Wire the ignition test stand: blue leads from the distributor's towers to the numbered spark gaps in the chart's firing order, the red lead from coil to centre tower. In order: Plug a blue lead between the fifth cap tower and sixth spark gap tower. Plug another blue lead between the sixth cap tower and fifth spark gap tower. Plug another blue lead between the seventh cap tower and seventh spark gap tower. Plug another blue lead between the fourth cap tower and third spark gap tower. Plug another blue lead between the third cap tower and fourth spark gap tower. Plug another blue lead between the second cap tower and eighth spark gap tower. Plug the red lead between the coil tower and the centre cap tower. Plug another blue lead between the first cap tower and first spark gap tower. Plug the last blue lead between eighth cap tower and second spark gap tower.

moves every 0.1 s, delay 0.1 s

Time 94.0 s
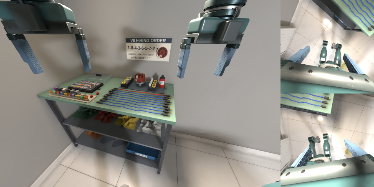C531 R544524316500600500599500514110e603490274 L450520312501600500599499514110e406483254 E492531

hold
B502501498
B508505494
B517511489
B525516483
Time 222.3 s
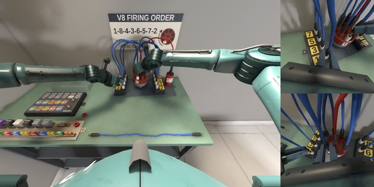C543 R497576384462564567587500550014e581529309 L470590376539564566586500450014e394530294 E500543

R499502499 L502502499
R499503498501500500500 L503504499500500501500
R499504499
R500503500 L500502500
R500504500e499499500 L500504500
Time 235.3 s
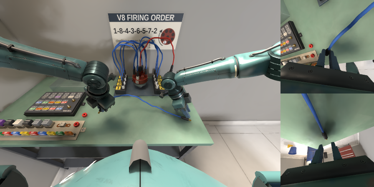C543 R563603322557579478537500593027e591523304 L456588318474595519578532447014e402508292 E500543

R500502500499499498500
hold
hold
hold
R500506499501500503500
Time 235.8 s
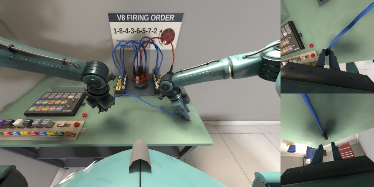C543 R563604322560577477536500593027e588524305 L456588318474595519578532447014e402509292 E500543

R499513498502499506500
R500516499502499505500
R499516500501499504500
R499514500
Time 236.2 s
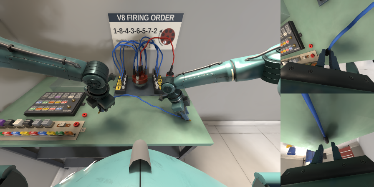C543 R563609321556581479535500594027e591526304 L456588318474595519578532447014e402509292 E500543

R500510500
R500506500
R500503500
hold
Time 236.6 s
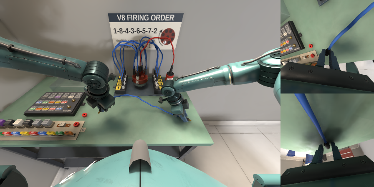C543 R563613321554582480534501594027e591528305 L456588318474595519578532447014e402509292 E500543

hold
R500500500501500500473
hold
hold
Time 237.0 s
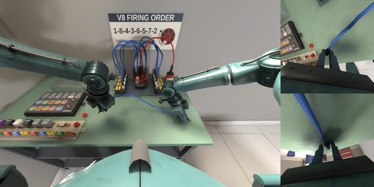C543 R563614321554582480534500594026e591529305 L456588318474595519578532447014e402509292 E500543

hold
hold
hold
R500494501500501502500 L502498502501499499500
R501489501502502504500 L504497505502498499500
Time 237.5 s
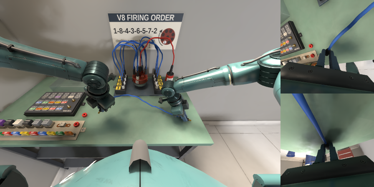C543 R563614321554582480534500594014e591529305 L456588318474595519578532447014e402509292 E500543

R501486501504504507500 L505496506503496498500
R501485501505505510500e522488485 L505496506504495497500
R502481503506506512500e527486480 L506495508505494496500
R503479504507507514500 L506495509505493495500
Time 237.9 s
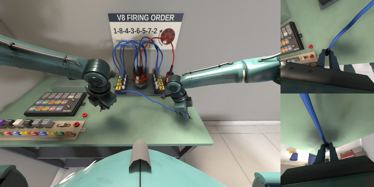C543 R563608322544588482539499592014e598525300 L458587321476595522582532452014e403508292 E500543

R503479505508508515500 L507495508506492495500
R503479506508508515500 L507495508506492495500
R504479507508508515500 L507494509506493495500
R504480508508507515500 L507494509506493495500
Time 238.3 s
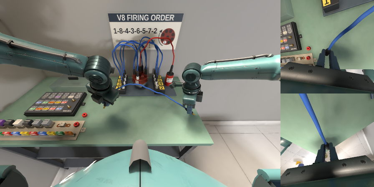C543 R565599324523597489550498587014e611522289 L460585324480594527589529465014e403508292 E500543

R504481509508507515500 L507495508506493496500
R503481509508508515500 L507495509505492496500
R503482509508508515500 L507495509505492495500
R502483510508507515500 L507495509506493495500
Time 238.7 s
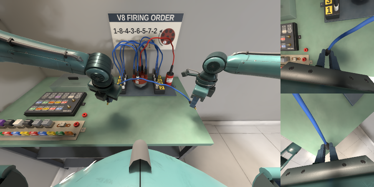C543 R566591327502600499558500581014e622523277 L463583328483593533593526475014e404507293 E500543

R501485510508507515500 L507495508506493495500
R500487511508508515500 L507495508506492495500
R498489511508508515500 L507495509506492496500
R497490510508507515500 L507494509506493496500e507494501
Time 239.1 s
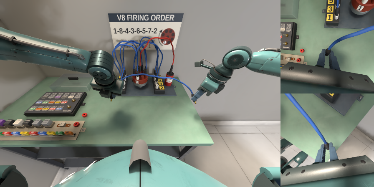C543 R567583332478597514568505573014e628527267 L466580332485591539598520490014e405507294 E500543

R495493510508507515500 L508494509505493495500e506495501
R493495511508508515500 L509493510506492495500
R488498513506508514500 L515491514508490494500
R484499515505507513500 L523488518509489493500
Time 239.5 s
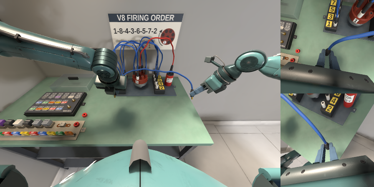C543 R565580337460587528574513566014e631531260 L470577336487588545599514503014e408505295 E500543

R480500519503505509500e494495514 L532485523506492495500
R477500523501503504500 L538484527503496497500
R475499526 L540485529
R474499527501501500500 L540487531502500499500e542499511
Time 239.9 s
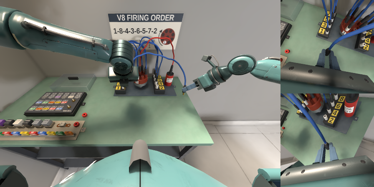C543 R557580345451580536577520561014e629530266 L483571346487585552599506516014e420504300 E500543

R473498530506500501500 L540489534506500500500
R472498534511500500500 L537493537511500500500
R469500538515500500500 L528499543515501499500
R467504540516500500500e476498530 L516505547516501499500
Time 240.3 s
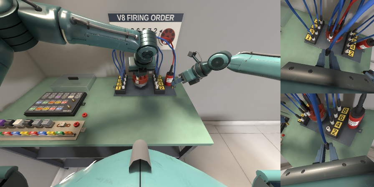C543 R545579358451576542577515562014e621527279 L500567361486580558598504517014e438505304 E500543

R471509536515500500500e477499526 L506510543515500500500
R478513528512501500500 L500514535513500500500
R485514518508500500500 L498515524508501500500e506511504
R491513511504500500500 L497513516
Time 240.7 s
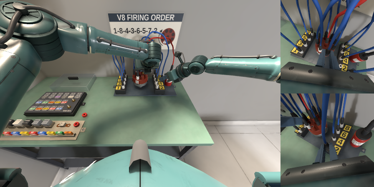C543 R533583373451566557577502564014e611527290 L504571379487566574598500518014e447512307 E500543

R496510507 L498510508501500500500
R497508504 L499508504
R499505502 L499505502
R500504500 L499505500
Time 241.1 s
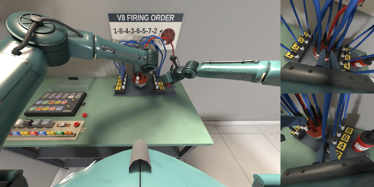C543 R530588377451564559577500564014e608530294 L503575383487564576599500517014e448515308 E500543

R500503499
L500502500
hold
R500500500
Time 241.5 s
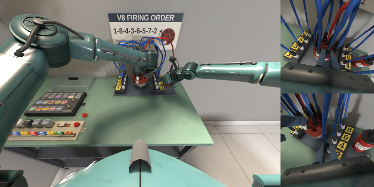C543 R530589377451564559577500564014e608531294 L503577383487564576598500517014e448516309 E500543

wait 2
R500502500 L501501500500500501500
R500504500501500501500 L502502501501500501500
R500504500 L502503501
R500503500 L501503500
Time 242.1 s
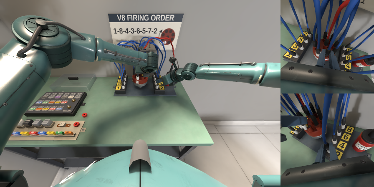C543 R530589377451564559577500564014e608531294 L503577383486564576599501517014e449517309 E500543

R500504500 L500504500
R500507500 L500507500
R500510500 L500510500499500500500
R500513500499500499500 L500512499
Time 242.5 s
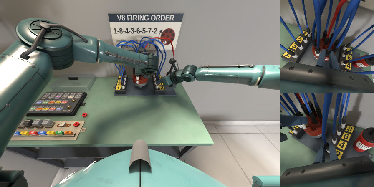C543 R530591377451563560577500564014e608533294 L504579384486563576598501517014e449518309 E500543

R501518500497500498500 L500517499497500500500
R502521499496500497500 L500520498495500499500
R503525498494500496500 L501522496492500499500
R504525496492500495500 L501523495490500499500
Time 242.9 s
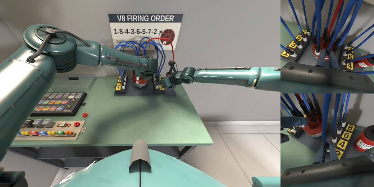C543 R530594378451564560577500564014e608534296 L503582385486563576598500517014e449520311 E500543

R504524496492500494500 L501523494490501499500
hold
R504524496495501497500e497501502 L501523494494500500500
R504523496498501499500 L501522494497500500500e504504501
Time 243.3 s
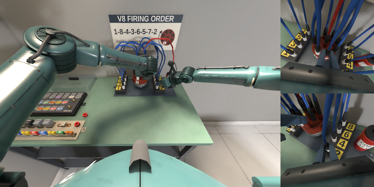C543 R530595378452565558577499564014e607534297 L504582385487565575599500517014e449521311 E500543

R503516497498500500500 L501515496498500500500
R502508499498500500500 L500508498498500501500
R501503500498500500500 L500503499
R500499500499500500500 L500499500499500500500
